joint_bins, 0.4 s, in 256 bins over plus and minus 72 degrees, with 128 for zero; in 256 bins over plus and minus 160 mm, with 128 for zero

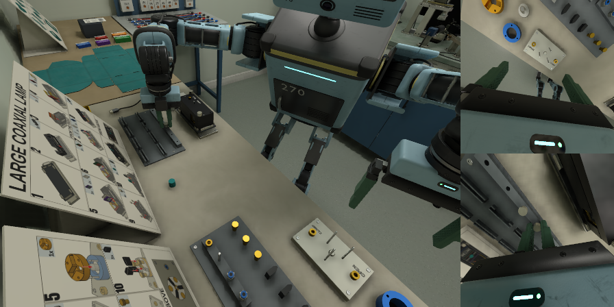R joints 130 62 -92 106 -86 94 1, 502 -340 889, 0 -1 -100, -69 72 -1, 15. L joints 145 32 -94 63 103 -106 32, 617 273 1049, 0 0 -100, 0 -100 0, 110. Torso joints 322. Base. Camera 912 133 1349, -63 -34 -70, -52 85 6

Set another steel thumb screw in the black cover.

129 128 129 128 129 130 128 0 128 128 128 128 128 128 128 255 128 128 128 128
